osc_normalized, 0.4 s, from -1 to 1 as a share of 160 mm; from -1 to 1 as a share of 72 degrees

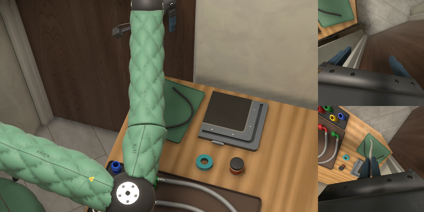R 663 -371 290, -3 0 -100, 21 98 -1, 7. L 872 -161 175, 0 0 -100, 0 100 0, 110. Camera 81 -1197 1411, 36 48 -80, 78 -62 -3

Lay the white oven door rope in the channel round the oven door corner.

[0.210, -0.347, -0.201, -0.027, -0.058, -0.441, 0.93, 0.000, 0.001, 0.000, 0.000, 0.000, 0.000, -1.00]
